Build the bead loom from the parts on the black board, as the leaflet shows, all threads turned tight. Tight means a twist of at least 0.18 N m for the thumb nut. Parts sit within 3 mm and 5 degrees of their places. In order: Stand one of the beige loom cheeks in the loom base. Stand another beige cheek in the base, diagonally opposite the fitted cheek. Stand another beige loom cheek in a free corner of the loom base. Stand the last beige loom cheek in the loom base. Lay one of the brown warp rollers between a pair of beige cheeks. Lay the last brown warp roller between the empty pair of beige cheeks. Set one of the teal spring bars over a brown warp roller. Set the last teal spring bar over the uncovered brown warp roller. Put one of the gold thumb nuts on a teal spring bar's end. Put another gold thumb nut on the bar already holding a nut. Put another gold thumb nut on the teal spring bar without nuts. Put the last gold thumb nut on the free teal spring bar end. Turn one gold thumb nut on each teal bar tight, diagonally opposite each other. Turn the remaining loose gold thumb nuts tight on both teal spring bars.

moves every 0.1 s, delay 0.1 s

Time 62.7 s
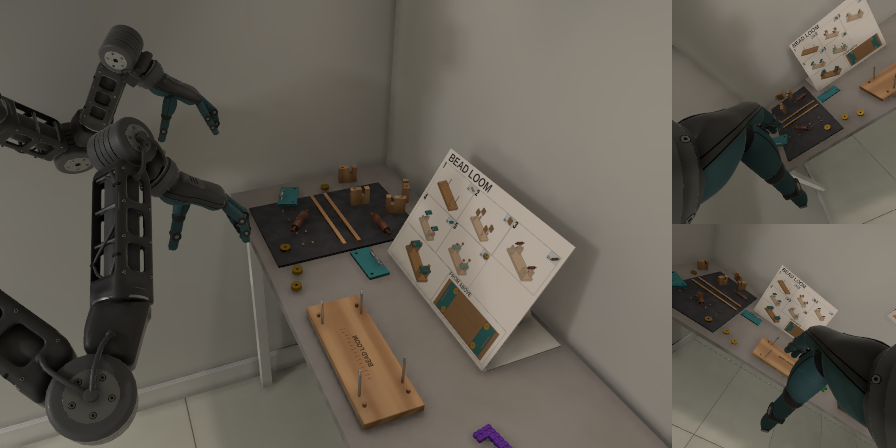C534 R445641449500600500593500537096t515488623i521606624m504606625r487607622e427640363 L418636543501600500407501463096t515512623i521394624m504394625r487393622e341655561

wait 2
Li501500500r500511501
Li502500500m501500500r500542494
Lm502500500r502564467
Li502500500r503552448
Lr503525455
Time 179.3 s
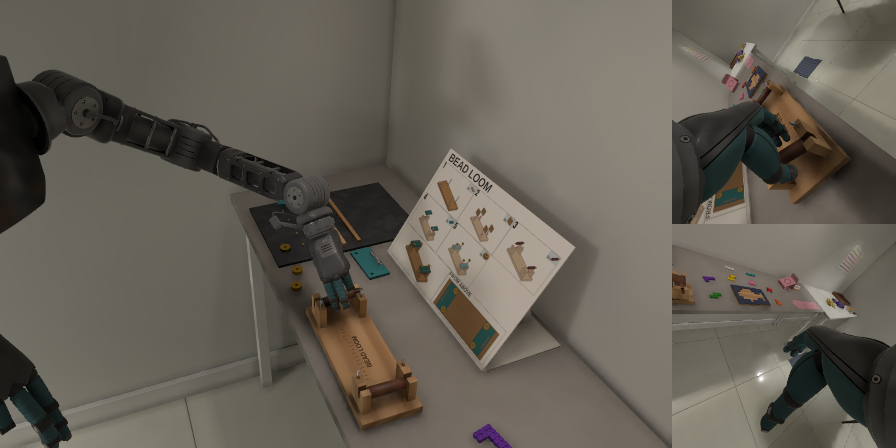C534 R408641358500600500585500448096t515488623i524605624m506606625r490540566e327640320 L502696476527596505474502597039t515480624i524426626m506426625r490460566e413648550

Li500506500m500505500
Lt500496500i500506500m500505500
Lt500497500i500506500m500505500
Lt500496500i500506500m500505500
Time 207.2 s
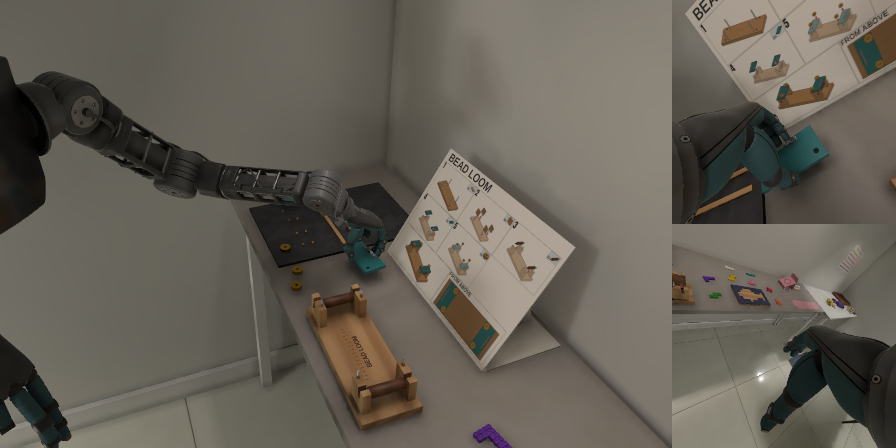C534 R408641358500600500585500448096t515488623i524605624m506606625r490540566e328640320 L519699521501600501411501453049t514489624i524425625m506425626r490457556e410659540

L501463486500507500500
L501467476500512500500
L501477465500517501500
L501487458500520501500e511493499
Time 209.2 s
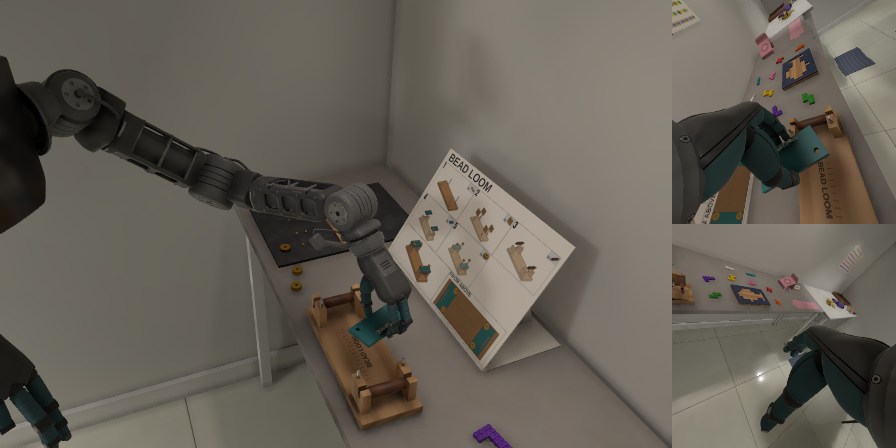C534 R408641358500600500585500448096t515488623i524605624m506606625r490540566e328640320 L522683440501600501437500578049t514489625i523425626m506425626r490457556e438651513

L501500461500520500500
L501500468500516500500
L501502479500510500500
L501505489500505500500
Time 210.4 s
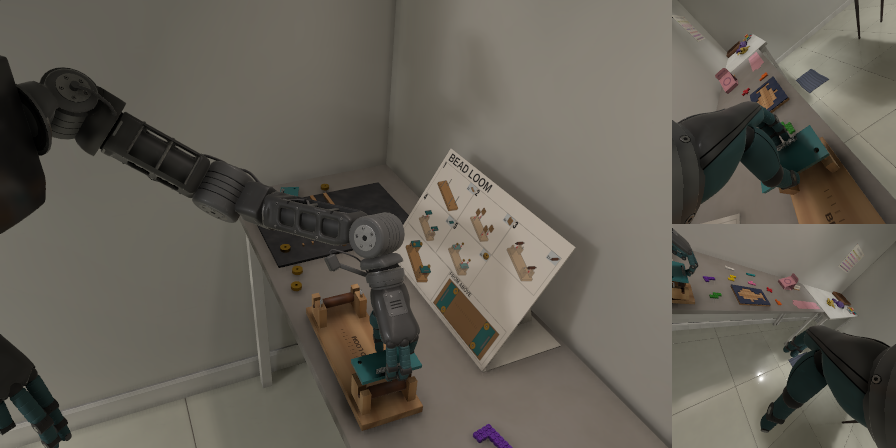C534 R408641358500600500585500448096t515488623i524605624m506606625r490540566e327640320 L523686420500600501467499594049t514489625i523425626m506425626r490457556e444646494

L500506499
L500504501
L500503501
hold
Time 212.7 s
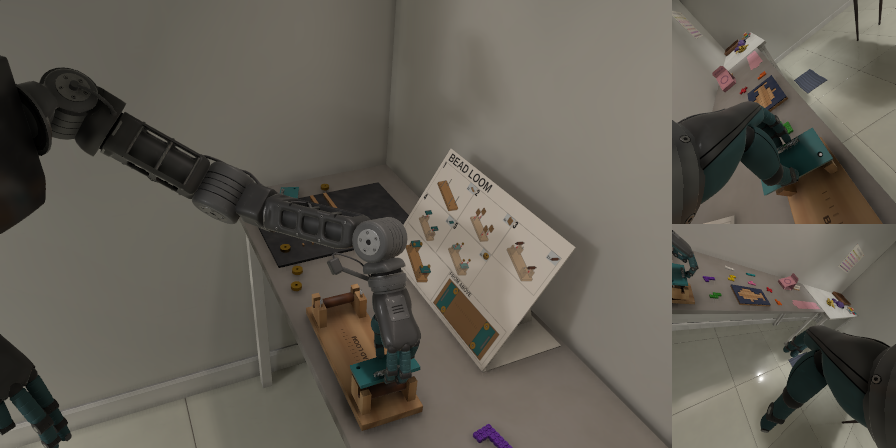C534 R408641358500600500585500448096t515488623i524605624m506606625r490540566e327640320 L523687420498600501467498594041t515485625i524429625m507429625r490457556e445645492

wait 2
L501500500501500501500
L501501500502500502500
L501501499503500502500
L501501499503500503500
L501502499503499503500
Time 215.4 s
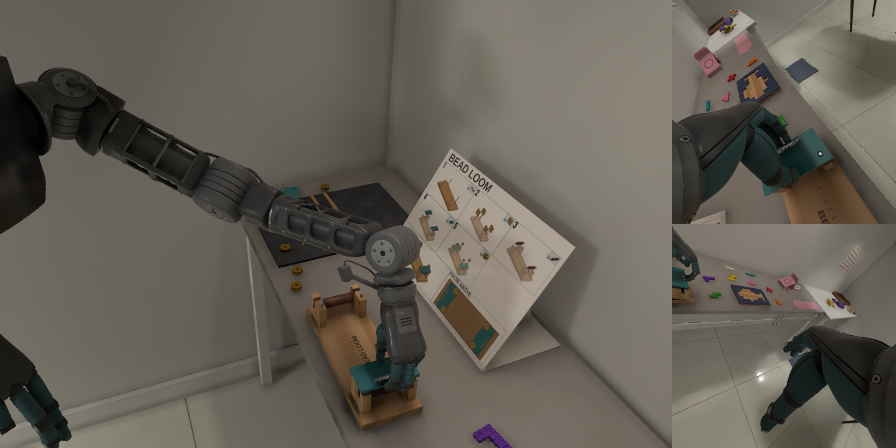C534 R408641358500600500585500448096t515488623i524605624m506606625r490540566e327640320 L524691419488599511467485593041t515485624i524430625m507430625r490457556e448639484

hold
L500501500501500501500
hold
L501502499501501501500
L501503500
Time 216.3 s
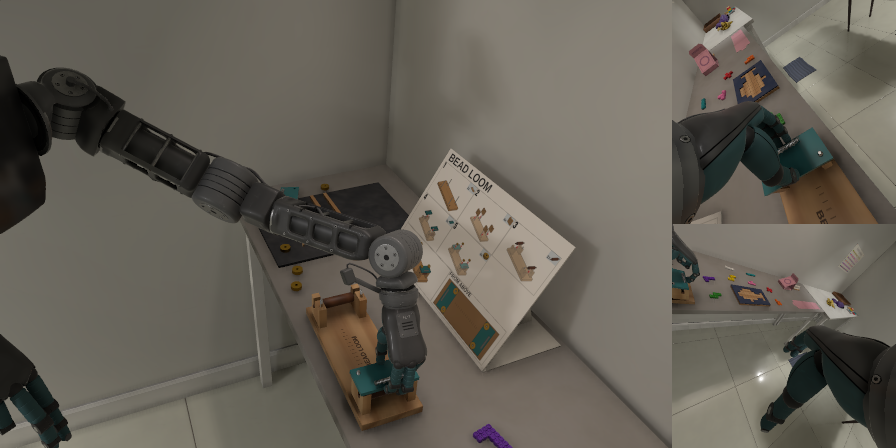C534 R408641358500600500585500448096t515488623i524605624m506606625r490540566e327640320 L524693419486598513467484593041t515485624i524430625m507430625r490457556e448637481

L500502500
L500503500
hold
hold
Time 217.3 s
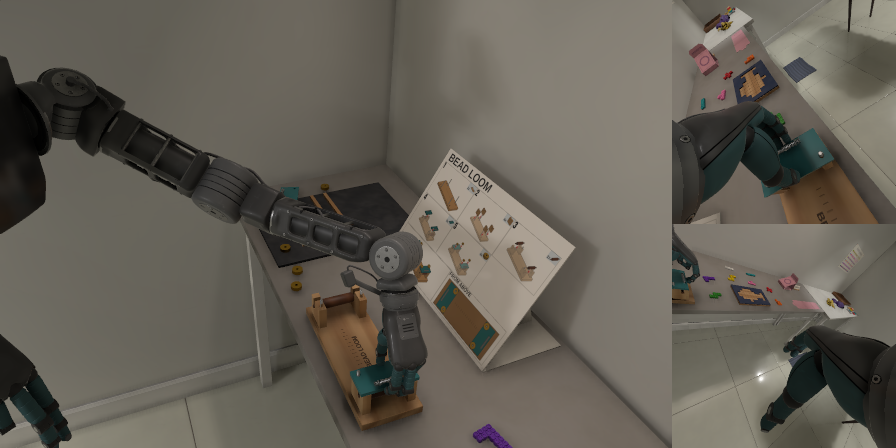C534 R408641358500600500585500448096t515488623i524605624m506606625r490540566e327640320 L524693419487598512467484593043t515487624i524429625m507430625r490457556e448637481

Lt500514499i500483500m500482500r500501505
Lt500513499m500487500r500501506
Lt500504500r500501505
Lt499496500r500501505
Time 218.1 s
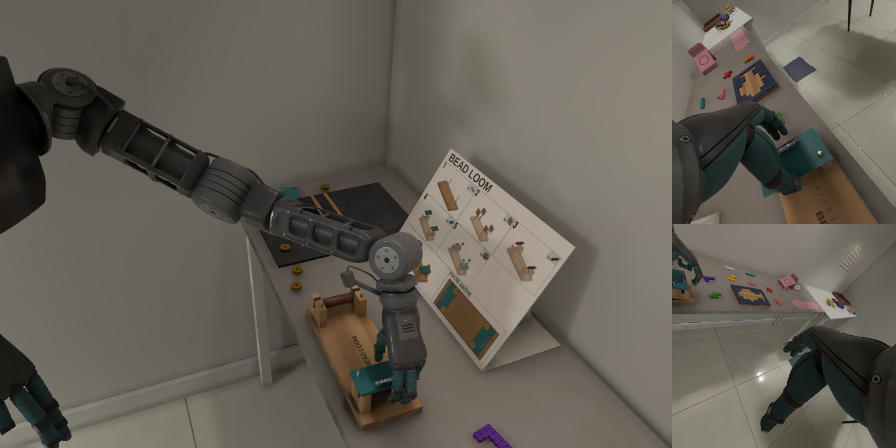C534 R408641358500600500585500448096t515488623i524605624m506606625r490540566e327640320 L524694419486598513467484593068t515495624i524412625m507412625r490460565e448637481

hold
L500493501
L500482501
L499470505500499500500
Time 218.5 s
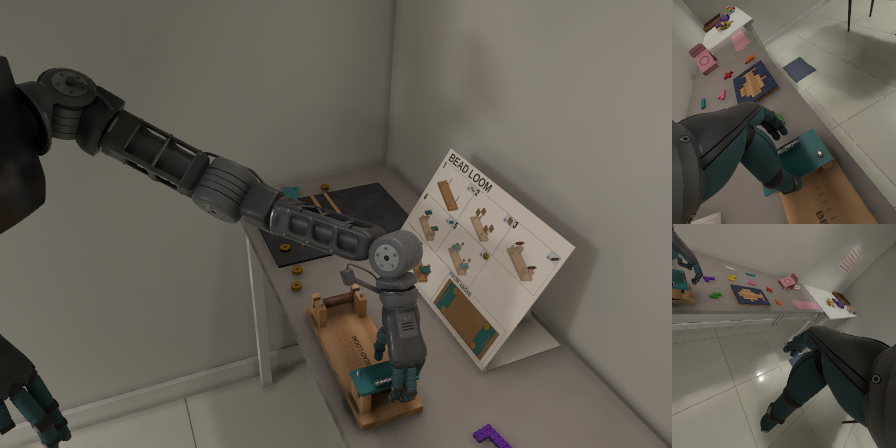C534 R408641358500600500585500448096t515488623i524605624m506606625r490540566e327640320 L523690419486598513467484593068t515495624i524412625m507412625r490460566e448637482

L497461513499497499500
L492465526499494499500
L488478539499492498500
L485491547498490498500
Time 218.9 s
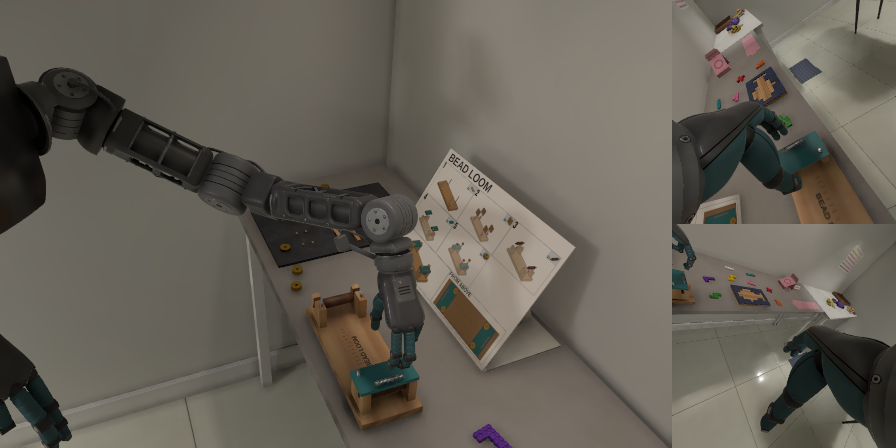C534 R408641358500600500585500448096t515488623i524605624m506606625r490540566e327640320 L521677429488599510460485591068t515495624i524412625m507412625r490460566e447642497

L484498551498489498500
L484500551498488497500
L485500550498488497500
L484500550499489498500
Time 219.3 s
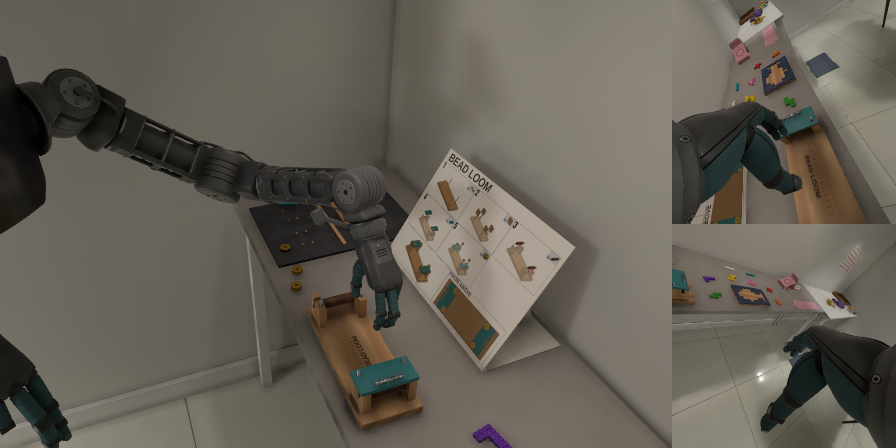C534 R408641358500600500585500448096t515488623i524605624m506606625r490540566e327640320 L514676450491599506445490583068t515495624i524412625m507412625r490460566e438649520

L485500551499489498500
L485500551499489497500
L484500551499489497500
L484500550499489497500
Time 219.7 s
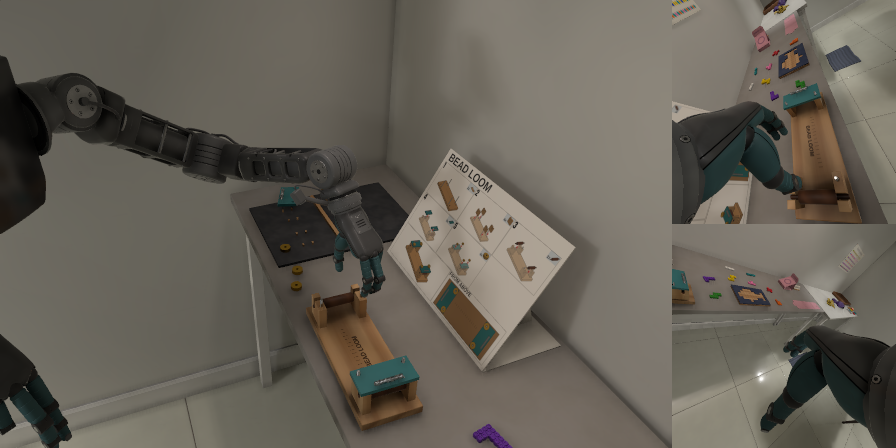C534 R408641358500600500585500448096t515488623i524605624m506606625r490540566e327640320 L509676468494600503433494574068t515495624i524412625m507412625r490460566e429649535

L485501550499488497500
L484501550499488497500
L484501551500489497500
L484501550500489497500
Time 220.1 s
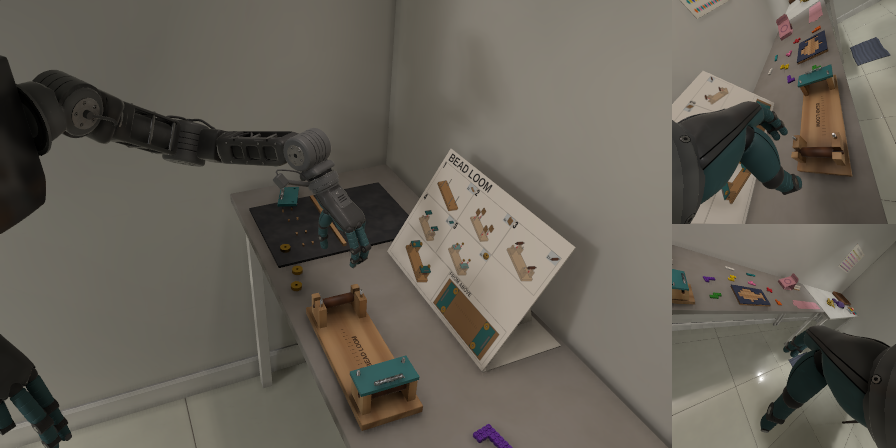C534 R408641358500600500585500448096t515488623i524605624m506606625r490540566e327640320 L501676492500600501420499560068t515495624i524412625m507412625r490460566e409647553

L485501548500489498500
L487501541501491498500
L491500531501493498500
L495500518
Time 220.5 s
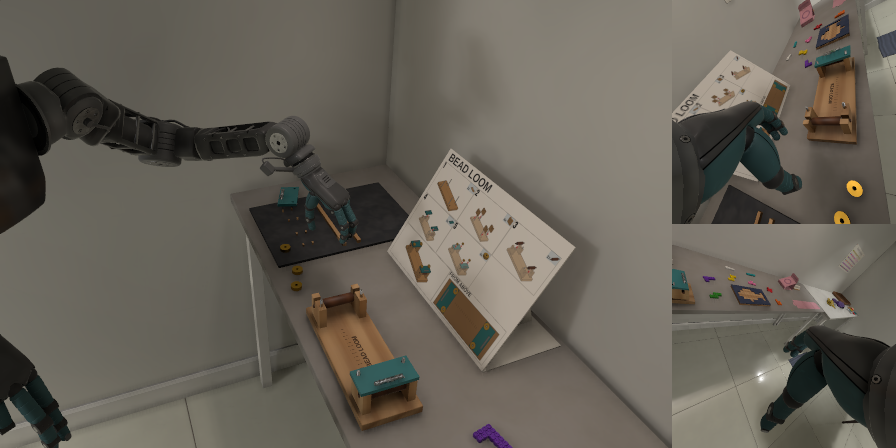C534 R408641358500600500585500448096t515488623i524605624m506606625r490540566e327640320 L496676508503600501414502550068t515495624i524412625m507412625r490460566e397650556

L498500508500498500500
hold
hold
hold
Le500508493
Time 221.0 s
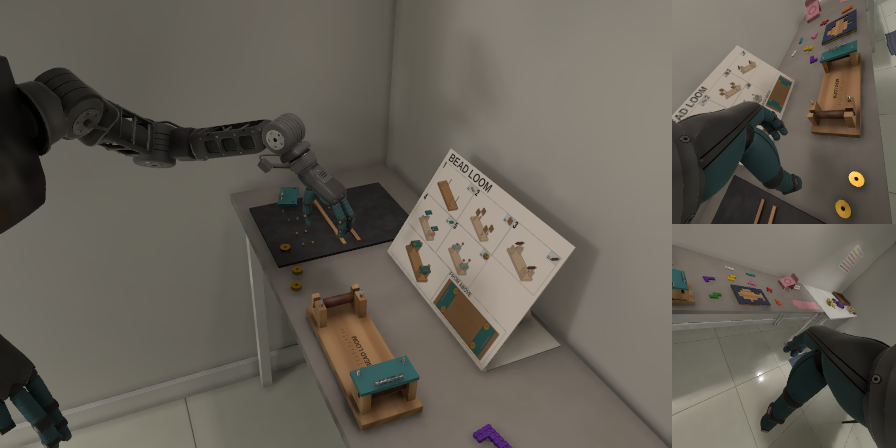C534 R408641358500600500585500448096t515488623i524605624m506606625r490540566e327640320 L495676511503600501412502548068t515495624i524412625m507412625r490460566e393651557

Le500519482
Le501526474
Le502527471
L501500499e503525469
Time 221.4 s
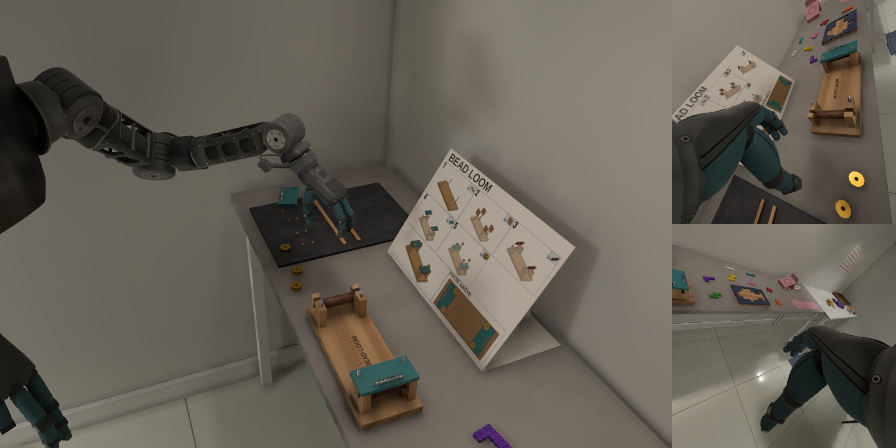C534 R408641358500600500585500448096t515488623i524605624m506606625r490540566e327640320 L495676511503600501412502548068t515495624i524412625m507412625r490460566e393660547

Le503521471
hold
L499500500
hold
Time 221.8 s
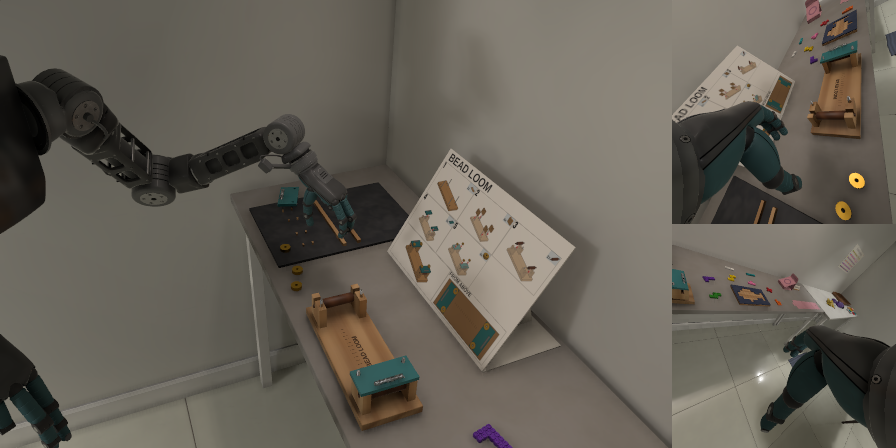C534 R408641358500600500585500448096t515488623i524605624m506606625r490540566e327640320 L495676511503600501412502548068t515495624i524412625m507412625r490460566e394666540

hold
hold
L497503511500498500500
L493506525500495500500
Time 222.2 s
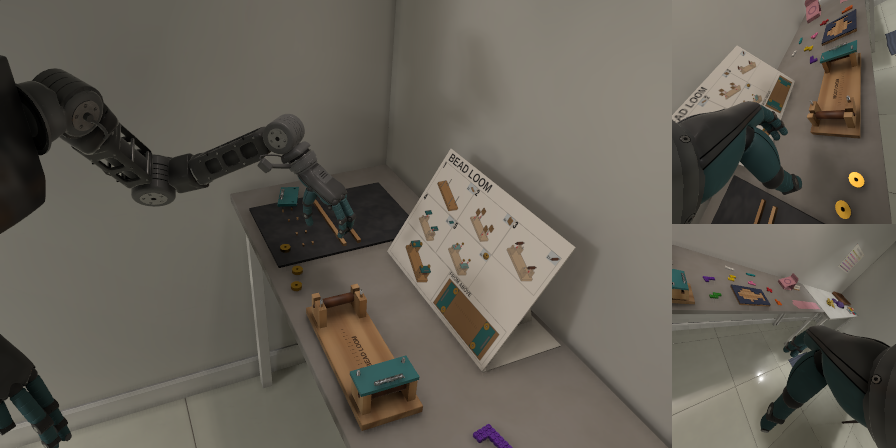C534 R408641358500600500585500448096t515488623i524605624m506606625r490540566e327640320 L495676511503600501412502547068t515495624i524412625m507412625r490460566e393666540

L489509538500491500500
L486511544500489500500
L485513548500489500500
L485513549500489500500
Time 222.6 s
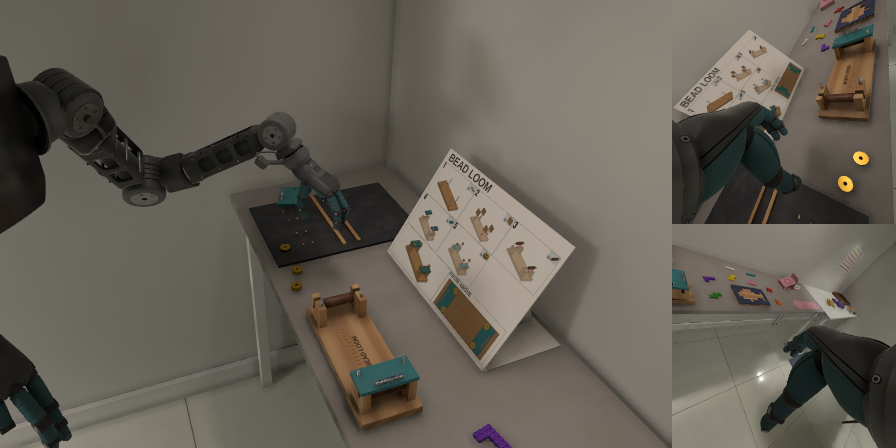C534 R408641358500600500585500448096t515488623i524605624m506606625r490540566e327640320 L491680525503600501407502538068t515495624i524412625m507412625r490460566e386666541

L486512550501489500500
L486512550501489500500e483502498
L486513549500488500500
L486513549500488500500
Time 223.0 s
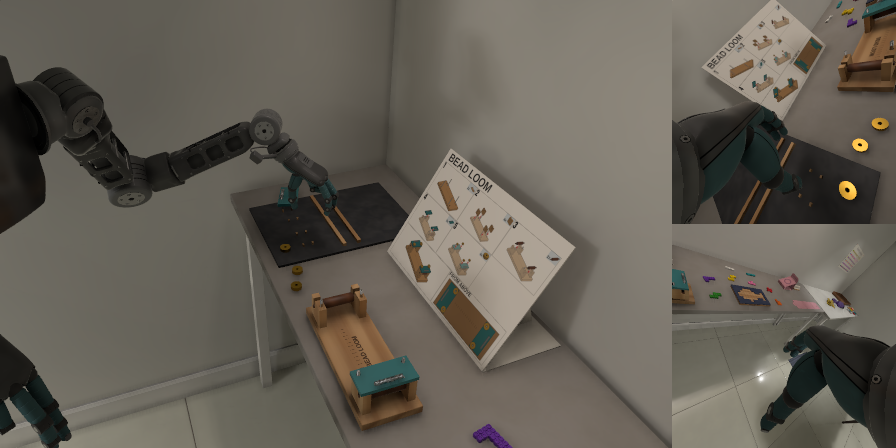C534 R408641358500600500585500448096t515488623i524605624m506606625r490540566e327640320 L484686548503600502402502520068t515495624i524412625m507412625r490460566e376667540

L485512549501489500500
L485512550501489500500
L486512549501488500500
L486512549500488500500
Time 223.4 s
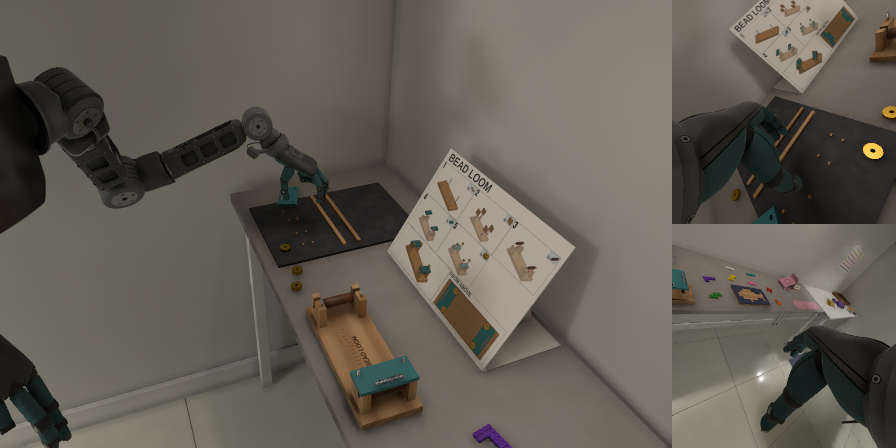C534 R408641358500600500585500448096t515488623i524605624m506606625r490540566e327640320 L479690566503600502400502506068t515495624i524412625m507412625r490460566e372667541

L486512549500489500500
L485512549501489500500
L486512548501489500500
L487511545501490500500
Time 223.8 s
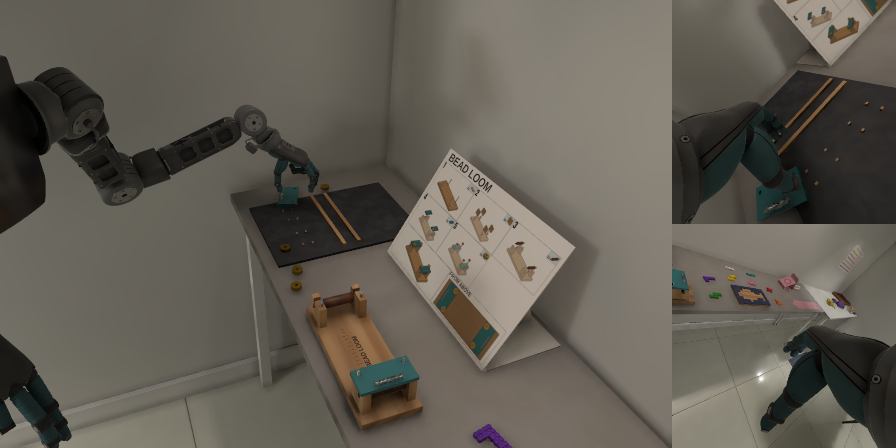C534 R408641358500600500585500448096t515488623i524605624m506606625r490540566e327640320 L471696590502600503401502487068t515495624i524412625m507412625r490460566e371665543

L491508533500492500500
L494505521500495500500
L497503511501497500500
L498502506
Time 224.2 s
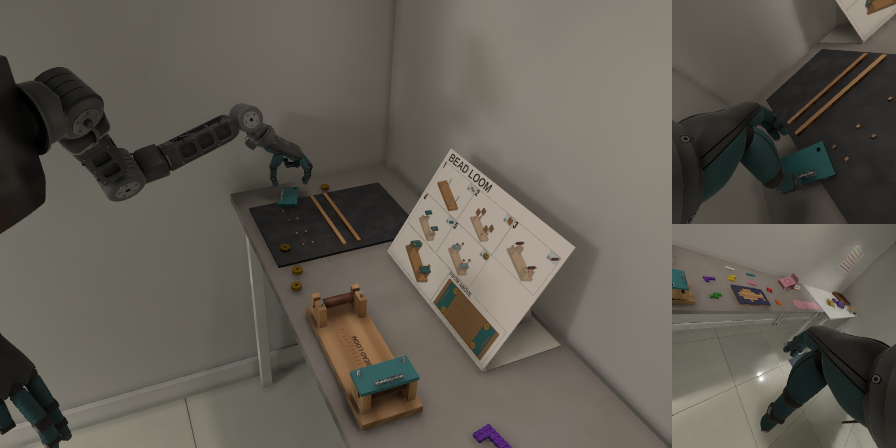C534 R408641358500600500585500448096t515488623i524605624m506606625r490540566e327640320 L468699601502600502402502478068t515495624i524412625m507412625r490460566e372664545

hold
L499500501
L500500501
hold
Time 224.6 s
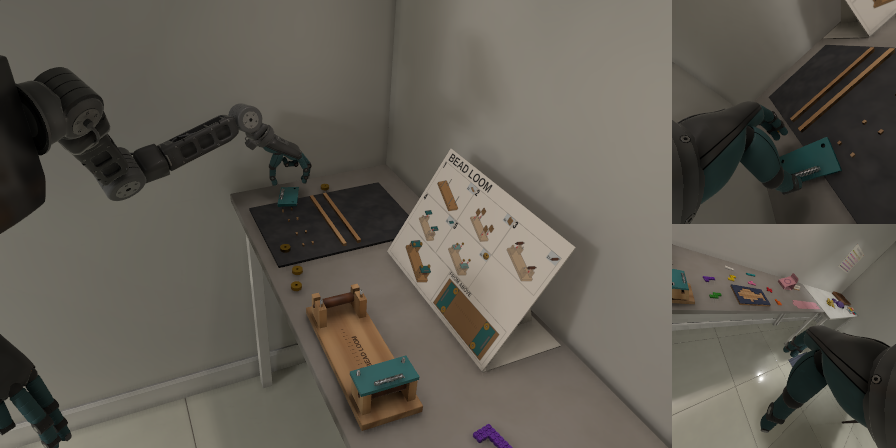C534 R408641358500600500585500448096t515488623i524605624m506606625r490540566e327640320 L467699603502600503403503477068t515495624i524412625m507412625r490460566e372664545

hold
hold
L499509501500499500500
L498517502
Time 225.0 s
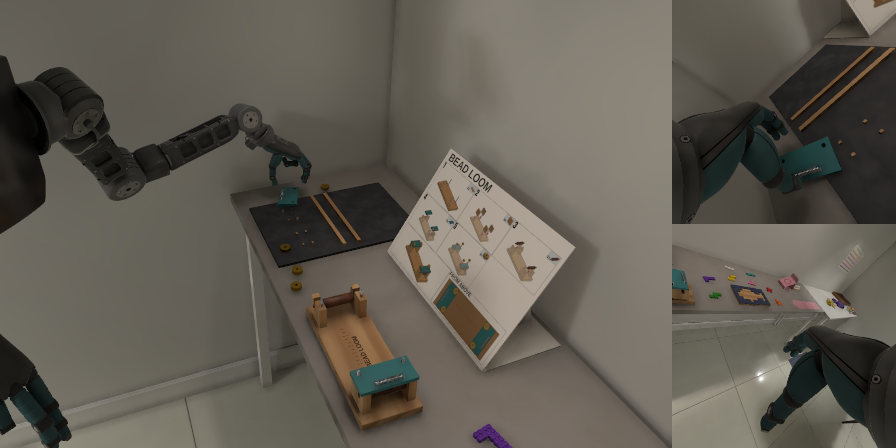C534 R408641358500600500585500448096t515488623i524605624m506606625r490540566e327640320 L467700603502600504403503477068t515495624i524412625m507412625r490460566e372664545

L497521501
L498518500
L499516500
L500513500
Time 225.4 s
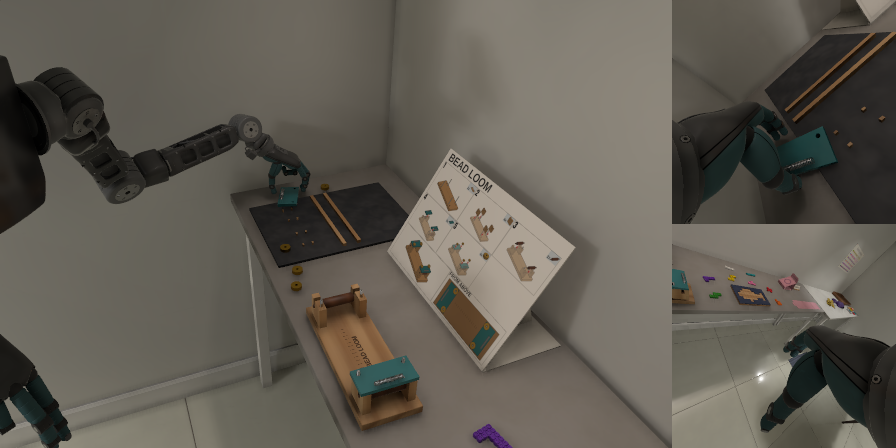C534 R408641358500600500585500448096t515488623i524605624m506606625r490540566e327640320 L466708604502600503403502476068t515495624i524412625m507412625r490460566e372665543

L500508500
hold
L501500500
hold
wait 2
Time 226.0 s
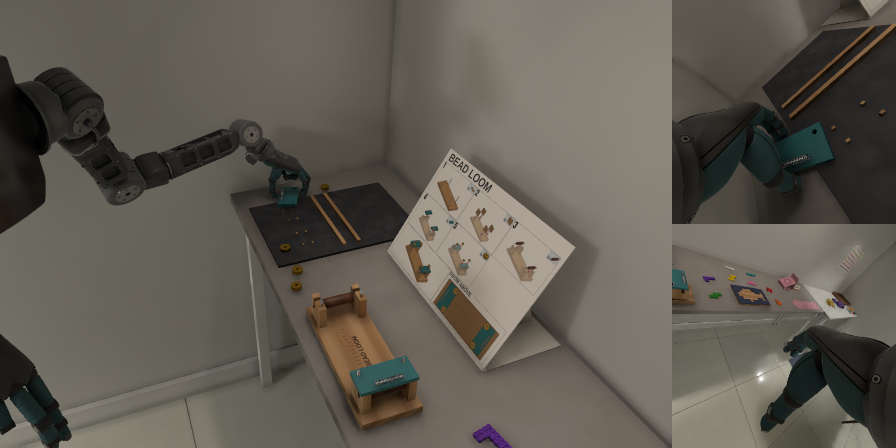C534 R408641358500600500585500448096t515488623i524605624m506606625r490540566e327640320 L467711604502600503403503476068t515495624i524412625m507412625r490460566e372666543

Lt500494500i500507500m500505500
hold
Lt500494500m500505500
Lt500495500i500506500m500505500
Lt500495500m500505500
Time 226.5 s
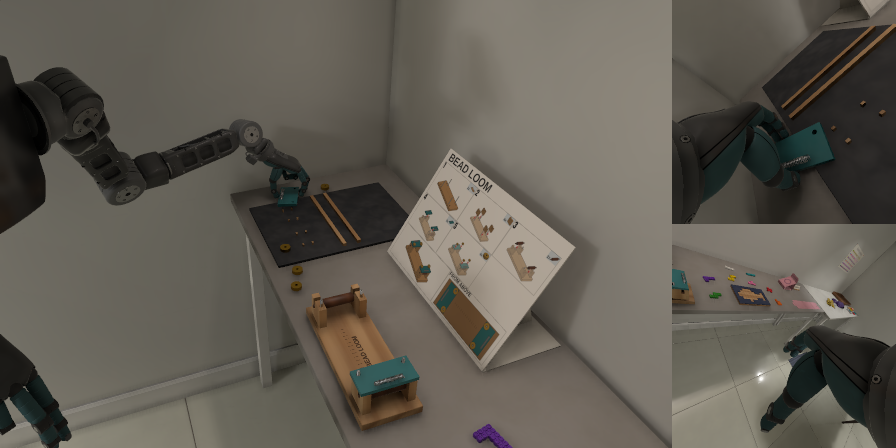C534 R408641358500600500585500448096t515488623i524605624m506606625r490540566e327640320 L467710604502600503403503476055t515489624i524419625m507417625r490460566e372666543

Lt500501500i500505500m499500500
Lt500501500i500505500m500499500
Lt500496500i499501500m500502500
Lt500490499i499502500m500505499r500500498
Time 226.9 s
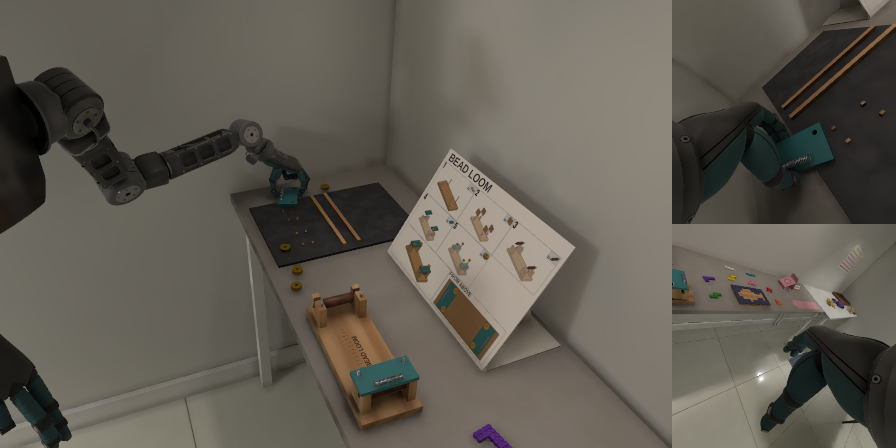C534 R408641358500600500585500448096t515488623i524605624m506606625r490540566e327640320 L467710604502600504403503476054t515490624i524423625m506418625r490460566e372666543

Lt501484499i499503500m500507499r500500497
Li500505500
Li500507499m500508499r500500497
Li500508499r500500497
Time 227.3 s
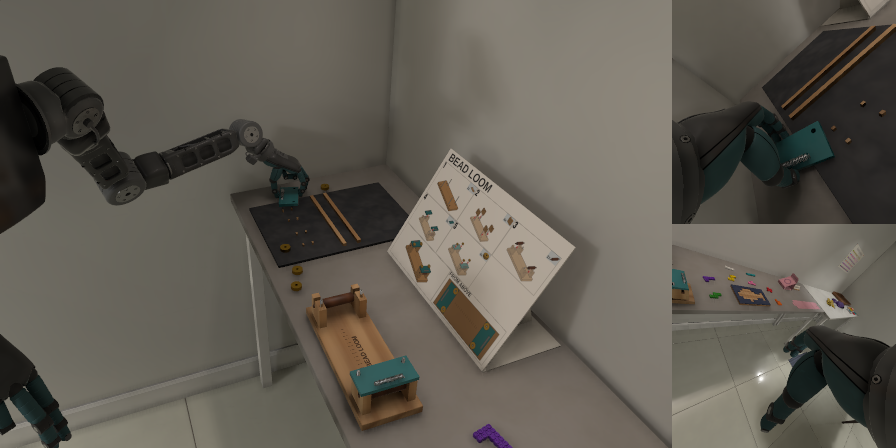C534 R408641358500600500585500448096t515488623i524605624m506606625r490540566e327640320 L467710604502600504403503476051t515486624i524422626m506419625r490460563e372666543

hold
Lr500500497
Lt500493500i499503500m500504500r500500499
Lt500499500i500499500m500499500r500500501
Lt500502500i500498500m500498500r500500502
Lt500504500i500496500m500496500
hold
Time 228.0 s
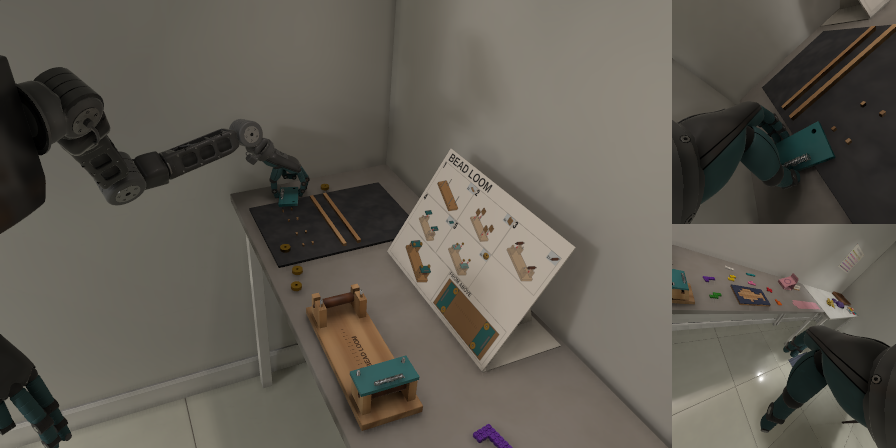C534 R408641358500600500585500448096t515488623i524605624m506606625r490540566e327640320 L467710604502600503403503476054t515488625i524421625m507418626r490460561e372666543

Lt500502500i500496500
Li500497500m500500499r500500502
Lm500501500r500500503
Lt500499500r500500504
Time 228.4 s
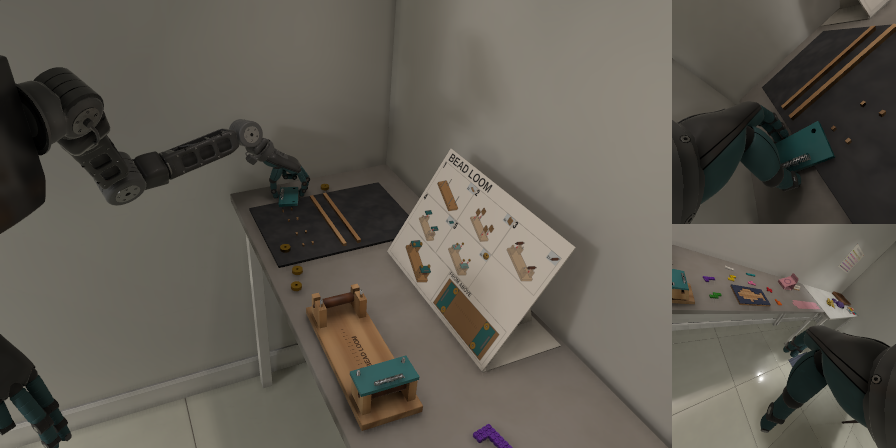C534 R408641358500600500585500448096t515488623i524605624m506606625r490540566e327640320 L467710604502600503403503476060t515491625i524417625m507416625r490460562e372666543

L500501500501500499500
L499501500501500498500
L499502500501500498500
hold
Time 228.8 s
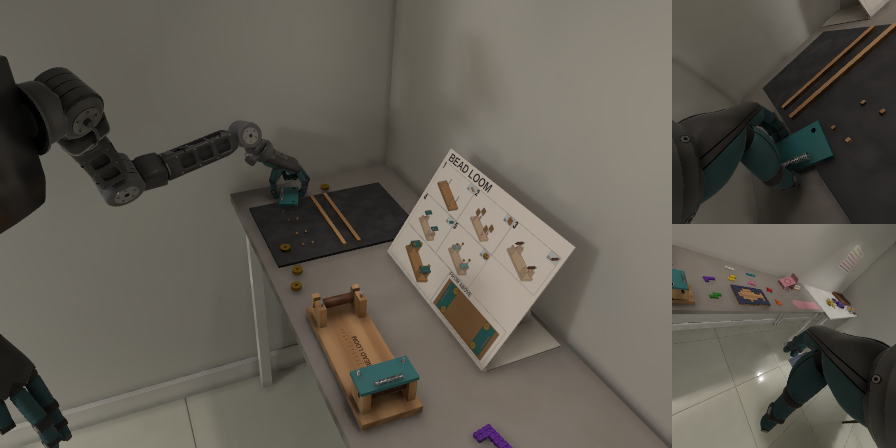C534 R408641358500600500585500448096t515488623i524605624m506606625r490540566e327640320 L467711604504600505403505476059t515490625i524416625m507416626r490460566e372666542

L500500500500500499500
hold
hold
hold
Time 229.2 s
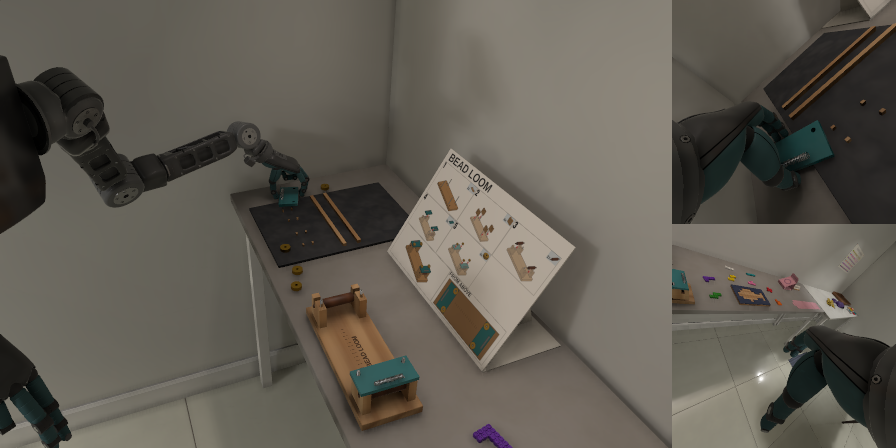C534 R408641358500600500585500448096t515488623i524605624m506606625r490540566e327640320 L467711604505600505403506476059t515490625i524416625m507416626r490460566e371666542

Lt500495500i500505500m500505500
hold
Li500505500m500505500
Lt500501500i500505500m500500499
Li500505500
Li500502500
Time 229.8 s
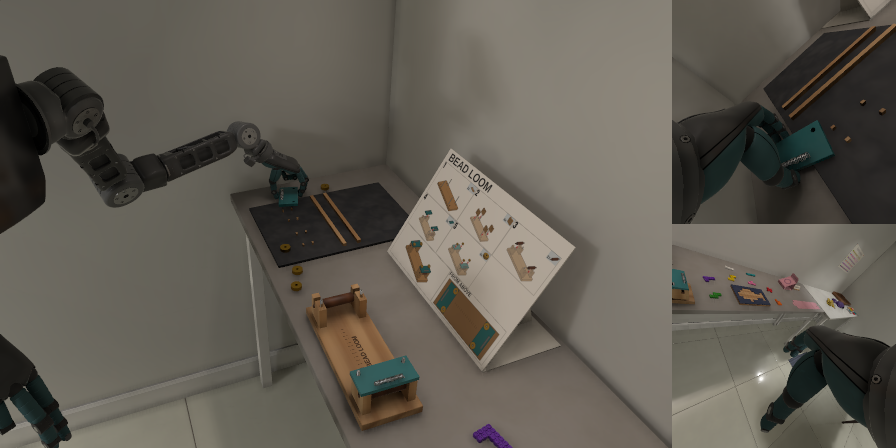C534 R408641358500600500585500448096t515488623i524605624m506606625r490540566e327640320 L467711604505600505403506476053t515489625i524422626m507419625r490460566e371666542

Lt500494500m500503500
Lt501488499i499503499m500506499r500500497
Lt501484498i499505499m500507499
Lt501486498i499506499r500500497
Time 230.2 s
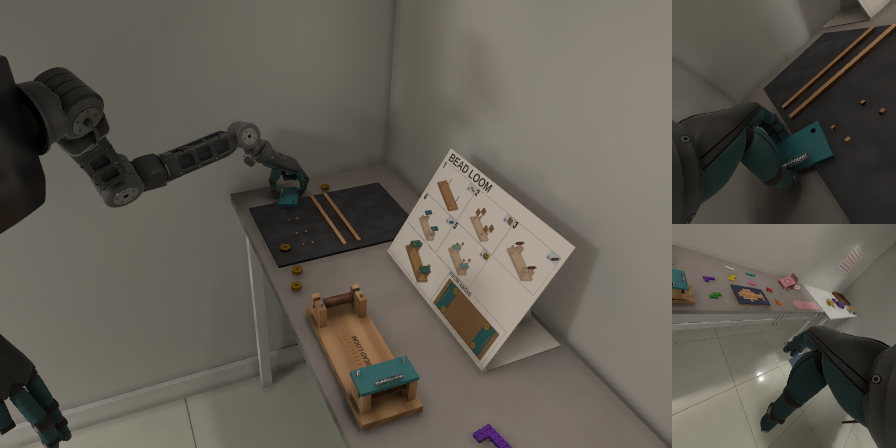C534 R408641358500600500585500448096t515488623i524605624m506606625r490540566e327640320 L467711604505600505403506476052t515488625i524423626m507420625r490460565e371666542

Li500507499m499508499r500500497
hold
Lt500487499r500500497
Lm500507499r500499497
hold
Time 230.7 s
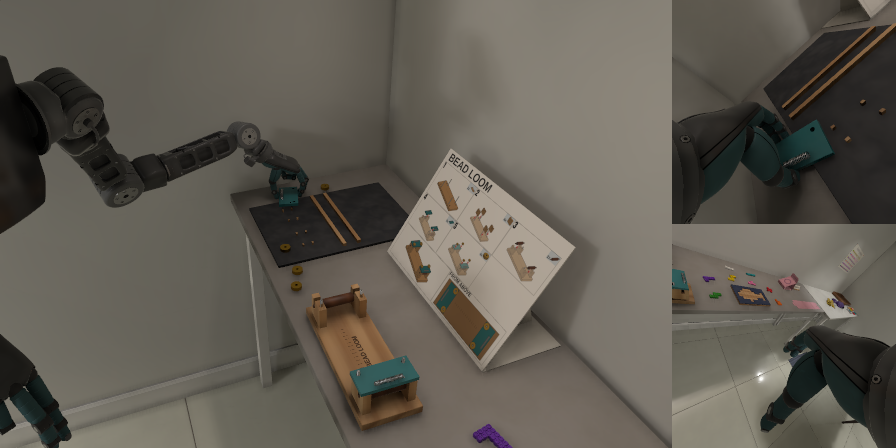C534 R408641358500600500585500448096t515488623i524605624m506606625r490540566e327640320 L467711604505600505403506476050t516487624i524423625m506421625r490460560e371666542

L500495500
L500486499r500499498
L503478493500502500500
L506477482500506500500
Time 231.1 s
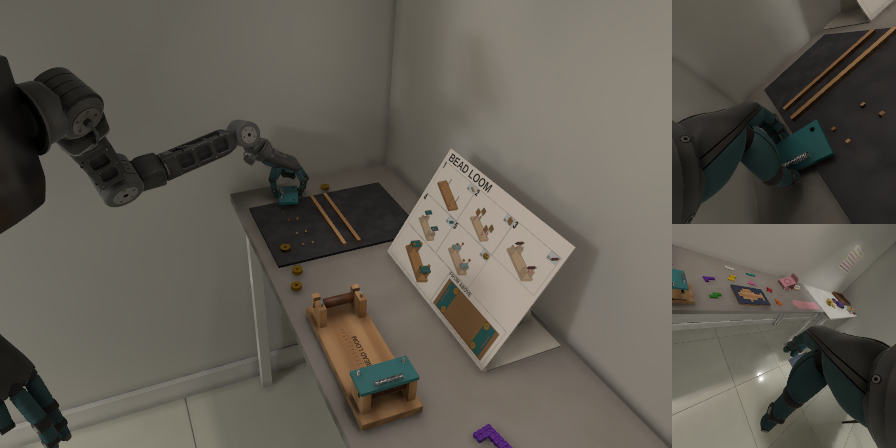C534 R408641358500600500585500448096t515488623i524605624m506606625r490540566e327640320 L467708604505600505403506476050t516487625i524423625m506421625r490458558e371666542

L509481471501509501500r500499499
L510489463501511501500
L512493458500512501500
L513495458500512500500
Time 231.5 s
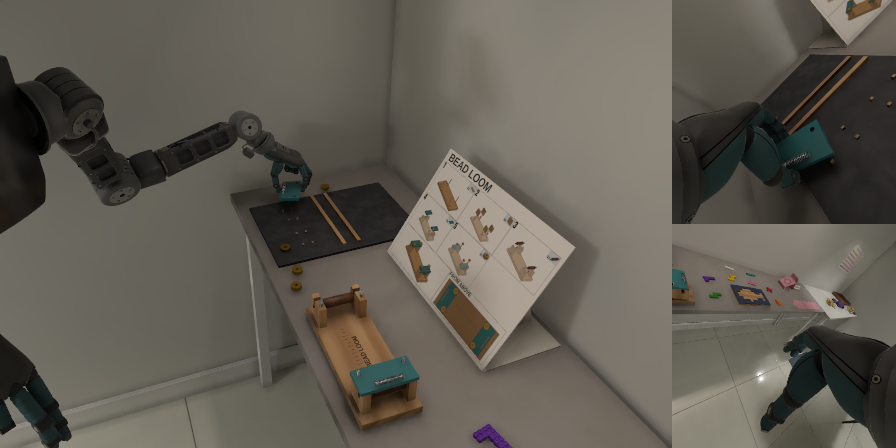C534 R408641358500600500585500448096t515488623i524605624m506606625r490540566e327640320 L470700591504600506401505489050t516487625i524423625m506421625r490457556e369666541

L513494458501512500500
L512495458501512500500
L512495457500513501500e504504495
L512495458500513501500
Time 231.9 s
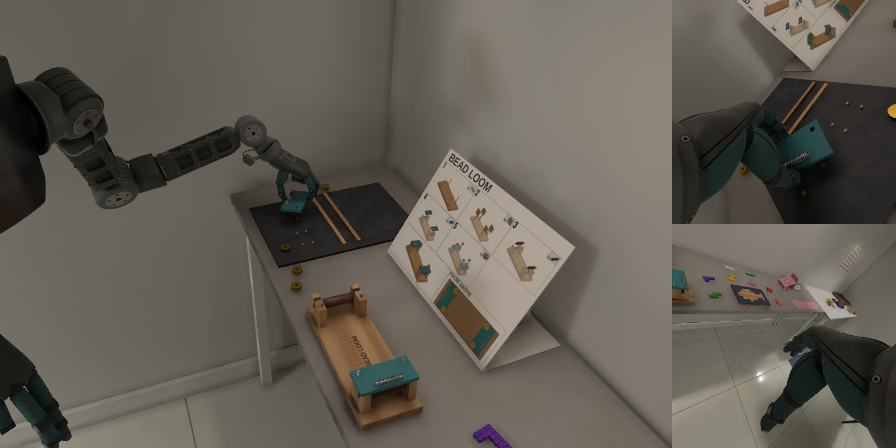C534 R408641358500600500585500448096t515488623i524605624m506606625r490540566e327640320 L475698576505600506400505505050t516487625i524423625m506421625r490457556e369667540

L513494458501512500500
L513494458501512500500
L513494458501512500500
L512494458500512500500
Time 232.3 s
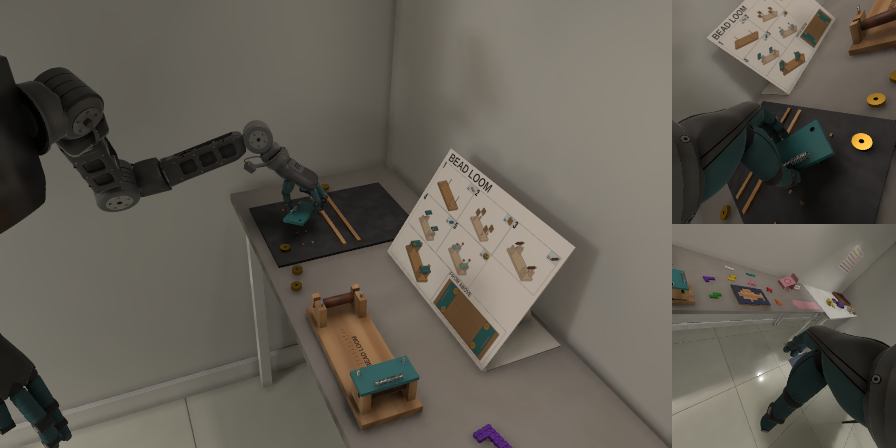C534 R408641358500600500585500448096t515488623i524605624m506606625r490540566e327640320 L481696556505600507403504525050t516487625i524423625m506421625r490457556e372668539

L512494458500512500500
L512494458501513500500
L513494458501513500500
L513494459501512500500
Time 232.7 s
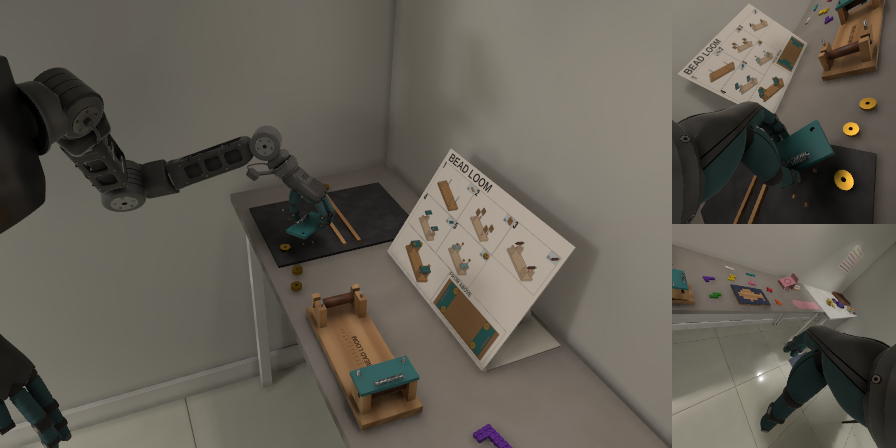C534 R408641358500600500585500448096t515488623i524605624m506606625r490540566e327640320 L487693538507599507409503542050t516487625i524423625m506421625r490457556e377668539

L512494458500512499500
L512494458500512499500
L512495458501512500500
L513494459501512500500
